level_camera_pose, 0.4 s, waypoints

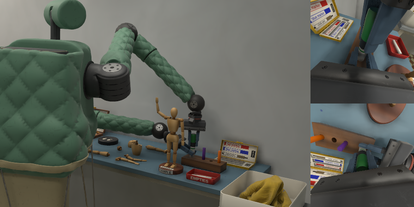R 219 580 2099, -1 100 -1, -100 -1 5, 26. L 219 627 2099, 82 41 -40, -44 0 -90, 23. Base. Camera 691, 1 18 98, 100 -5 0
R555645775499600499400499505026 L555657775582541460456500410023 B500500500

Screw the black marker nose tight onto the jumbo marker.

R555645775499600500441499581000 L555657775582541460456500410000
